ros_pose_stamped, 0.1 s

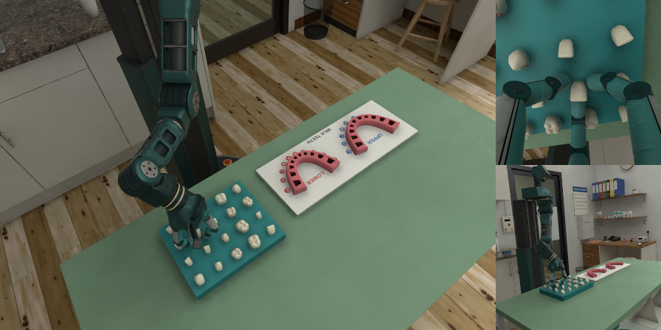R 350 -401 42, 1 0 -100, -90 -43 -1, 25, tips 0 -21 152, 18 10 152, -18 10 152. Base. Camera 702 -605 776, -39 48 -78, 83 56 -7
pose: {position: {x: 0.3499, y: -0.4008, z: 0.0422}, orientation: {x: -0.845, y: 0.535, z: -0.003, w: 0.001}}
gripper: {position: 0.0247}
thumb: {thumb_x: 0.0000, thumb_y: -0.0206, thumb_z: 0.1525}
index: {index_x: 0.0178, index_y: 0.0103, index_z: 0.1522}
middle: {middle_x: -0.0179, middle_y: 0.0103, middle_z: 0.1522}
base: {forward: 0.0000, left: 0.0000, turn_left: 0.000}

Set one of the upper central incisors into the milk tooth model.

pose: {position: {x: 0.3497, y: -0.4007, z: 0.0408}, orientation: {x: -0.845, y: 0.535, z: -0.001, w: 0.001}}
gripper: {position: 0.0161}
thumb: {thumb_x: 0.0000, thumb_y: -0.0156, thumb_z: 0.1525}
index: {index_x: 0.0138, index_y: 0.0083, index_z: 0.1522}
middle: {middle_x: -0.0139, middle_y: 0.0083, middle_z: 0.1522}
